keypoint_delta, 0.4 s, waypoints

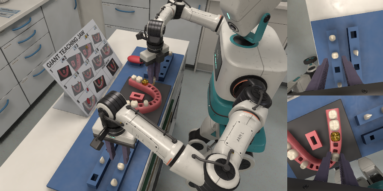R 48 682 797, 0 100 1, 76 0 65, 23. L -80 681 389, 0 100 0, -95 0 31, 38. Base. Camera 799, 0 70 71, 100 0 0

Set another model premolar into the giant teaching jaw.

R500508500517499515483500485 L500500500 B500500500
